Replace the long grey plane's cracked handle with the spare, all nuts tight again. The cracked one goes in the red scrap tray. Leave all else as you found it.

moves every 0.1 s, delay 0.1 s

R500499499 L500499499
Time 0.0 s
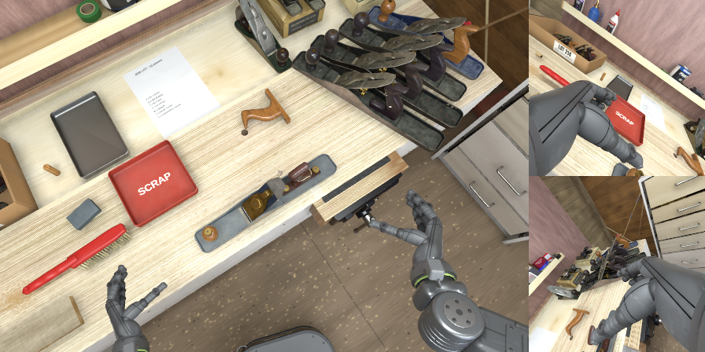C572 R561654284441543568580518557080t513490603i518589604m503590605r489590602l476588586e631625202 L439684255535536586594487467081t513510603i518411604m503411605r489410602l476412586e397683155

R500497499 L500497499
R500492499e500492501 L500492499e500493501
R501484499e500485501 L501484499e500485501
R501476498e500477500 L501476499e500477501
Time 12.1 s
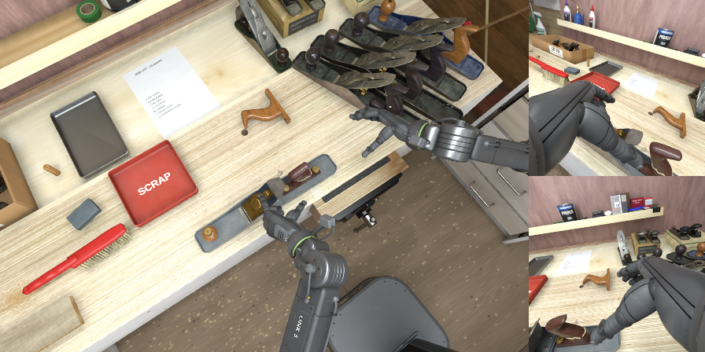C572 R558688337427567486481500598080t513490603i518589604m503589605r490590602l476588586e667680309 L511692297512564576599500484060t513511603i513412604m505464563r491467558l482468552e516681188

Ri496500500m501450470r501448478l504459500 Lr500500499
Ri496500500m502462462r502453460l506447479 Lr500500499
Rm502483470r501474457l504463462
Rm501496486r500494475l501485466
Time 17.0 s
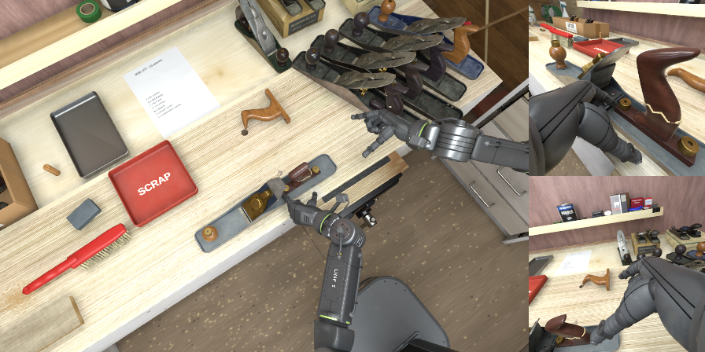C572 R558688337427567486481500598060t513489603i513588604m505537562r492534556l482532551e667680309 L524736313496571571600500505053t513506604i513419606m505463563r492466555l482467550e538699208

L503499525
L511498515
L514498502i500497499
L512500493
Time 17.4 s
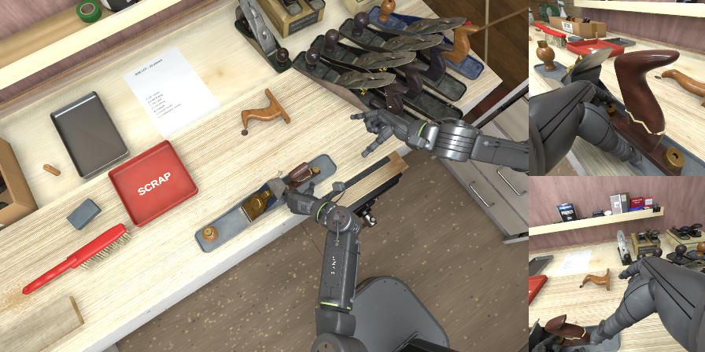C572 R558688337427567486481500598060t513489603i513588604m505537562r492534556l482532551e667680309 L524736320496571571600500505055t513506604i513414605m505463563r492466555l482467550e541697215

L508500490
L506500490i497504501
L506500491i497506502
L506501492i497508502
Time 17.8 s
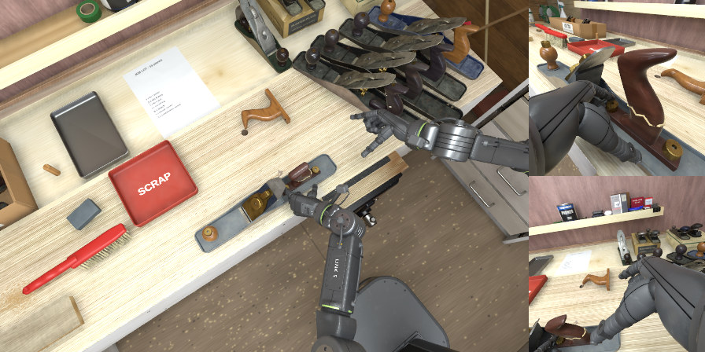C572 R558688337427567486481500598060t513489603i513588604m505537562r492534556l482532551e667680309 L525736318496571571600501505057t513506604i516409603m505463563r492466555l482467550e541698213

L506501494i496510502
L507500495i496512503
L507500496i496513503
L509500497i498514504
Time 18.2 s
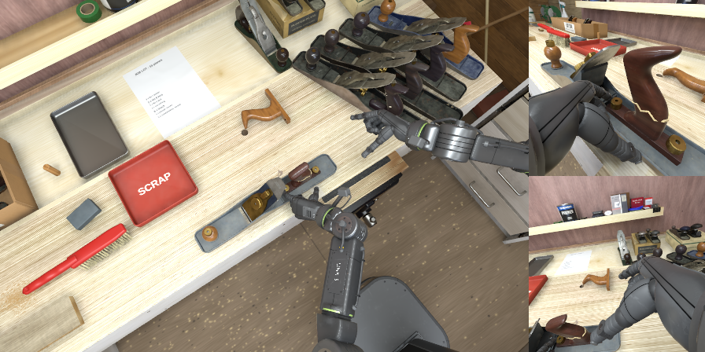C572 R558688337427567486481500598060t513489603i513588604m505537562r492534556l482532551e667680309 L526736316496571571600500505057t513506604i512409603m505463563r492466555l482467550e541699212

L510500497i500515504
L511500493i502514504
L509500490i503513503e497501492
L495500489i503509502
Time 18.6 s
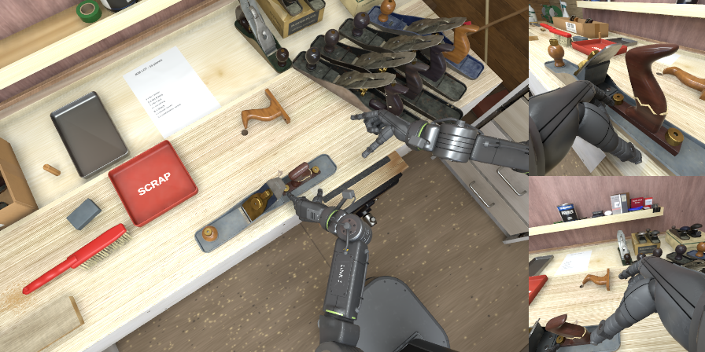C572 R558688337427567486481500598060t513489603i513588604m505537562r492534556l482532551e667680309 L529736314496571571600500505052t513506604i510421606m505463563r492466555l482467550e541700211

L480499491i502495499
L474499501i501491498
L479499512i501491498
L492499521i500495499
